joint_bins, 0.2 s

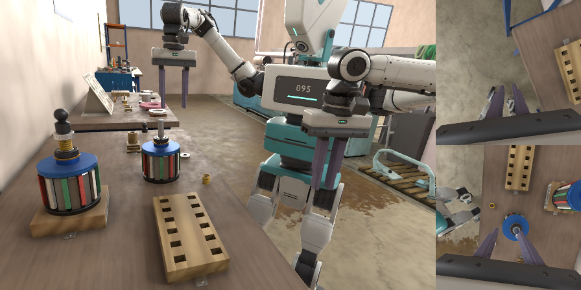R joints -21 140 27 94 -45 85 153, 435 -330 264, 0 0 -100, 76 -65 0, 55. L joints 108 34 -96 94 -75 93 -85, 476 154 157, 0 0 -100, 59 -80 0, 22. Torso joints 341. Base. Camera 1049 208 419, -81 -48 -33, -53 85 6

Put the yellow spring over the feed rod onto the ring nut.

117 124 139 156 117 108 120 110 128 128 128 128 128 128 128 43 129 128 128 128
